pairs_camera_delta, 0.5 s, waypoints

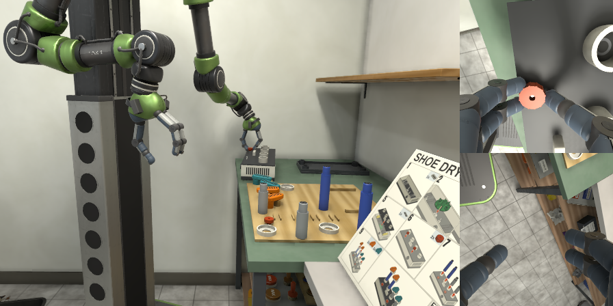R -155 0 754, 34 94 7, 88 -29 -37, 60, tips 0 -39 145, 12 38 146, -12 38 146. L 106 -28 1606, -2 98 21, 95 8 -29, 19, tips 0 16 145, 12 -20 147, -12 -19 147. Base. Camera 396, 1 -98 -21

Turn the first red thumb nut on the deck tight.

R: position x=+0 y=+0 z=+1 rotation rx=-0.1 ry=+0.0 rz=+0.1 grip=+1 thumb thumb_x=+0 thumb_y=+0 thumb_z=+0 index index_x=+0 index_y=+0 index_z=+0 middle middle_x=+0 middle_y=+0 middle_z=+0 | L: position x=-3 y=+1 z=-2 rotation rx=-1.4 ry=+68.1 rz=+14.3 grip=-18 thumb thumb_x=+0 thumb_y=-11 thumb_z=-5 index index_x=+0 index_y=+12 index_z=-4 middle middle_x=+0 middle_y=+13 middle_z=-4 | base forward=+0 left=+0 turn_left=+0.0
